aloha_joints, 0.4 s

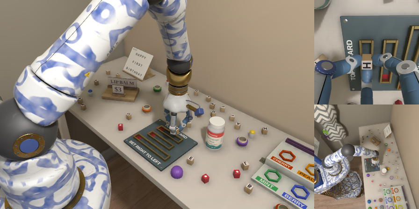R joints 34 43 22 107 -26 35 -124, 492 -128 790, 0 1 -100, -62 78 1, 13, tips 0 -16 147, 14 8 147, -10 6 145. Torso joints 507. Base. Camera -165 -361 1361, 75 34 -56, 42 -91 0
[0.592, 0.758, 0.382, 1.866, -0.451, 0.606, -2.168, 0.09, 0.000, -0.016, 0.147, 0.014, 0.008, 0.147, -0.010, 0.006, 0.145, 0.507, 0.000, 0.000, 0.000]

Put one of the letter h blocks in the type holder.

[0.586, 0.758, 0.375, 1.868, -0.459, 0.598, -2.162, 0.00, 0.000, -0.010, 0.144, 0.008, 0.001, 0.143, -0.009, 0.004, 0.144, 0.507, 0.000, 0.000, 0.000]
